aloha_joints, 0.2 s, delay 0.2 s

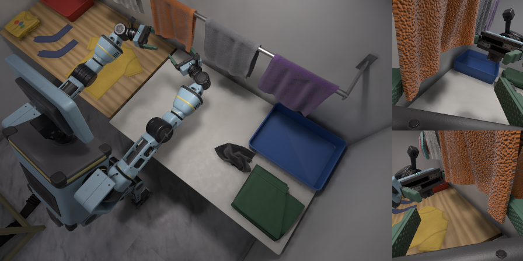R joints 120 4 -25 11 112 -71 100, 781 -77 356, 32 95 0, 95 -32 -1, 100. L joints 113 7 -27 26 111 -65 108, 783 70 345, 36 -93 0, -93 -36 1, 100. Torso joints 357. Base. Camera 255 -642 1267, 25 25 -94, 61 -79 -5
[1.973, 0.119, -0.472, 0.451, 1.940, -1.132, 1.876, 0.91, 2.101, 0.070, -0.431, 0.184, 1.947, -1.240, 1.751, 0.91, 0.357, 0.000, 0.000, 0.000]

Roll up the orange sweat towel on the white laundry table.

[1.966, 0.127, -0.474, 0.476, 1.938, -1.128, 1.892, 0.80, 2.117, 0.066, -0.427, 0.154, 1.946, -1.247, 1.739, 0.80, 0.356, 0.000, 0.000, 0.000]
